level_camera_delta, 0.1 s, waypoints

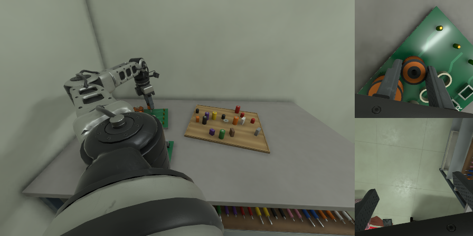R 358 33 -178, 0 100 0, -31 0 95, 110. L -145 347 656, 14 99 9, 55 0 -84, 35. Base. Head 72 33. Camera 407, 0 55 84, 100 0 0

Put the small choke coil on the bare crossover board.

R501500499 L500519500500500500490 E497501
